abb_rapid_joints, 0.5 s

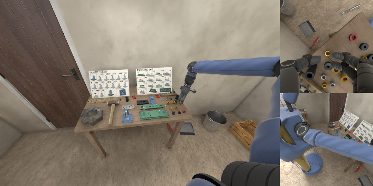R joints 111 64 -129 93 -69 9 -11, 718 -612 848, -1 2 -100, -61 79 2, 27, tips 0 -25 158, 15 25 160, -15 25 160. Torso joints 673. Base. Head -14 38. Camera 139 -30 1501, 76 -19 -62, -24 -97 0
MoveAbsJ [111.3,64.3,-129.4,93.1,-69.5,8.6,-10.9], vmax, fine, tool0;
g_MoveTo 27.5;
Set_thumb [0.0,-25.3,158.4];
Set_index [15.2,24.6,159.8];
Set_middle [-15.2,24.8,159.8];
Set_torso [672.5];
Set_base [0.0,0.0,0.0];
Set_head [-13.9,38.0];

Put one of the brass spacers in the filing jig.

MoveAbsJ [105.2,64.6,-126.0,92.3,-67.5,6.2,-11.1], vmax, fine, tool0;
g_MoveTo 26.4;
Set_thumb [0.0,-25.0,158.4];
Set_index [15.2,23.8,160.4];
Set_middle [-15.2,23.8,160.4];
Set_base [0.0,0.1,0.0];
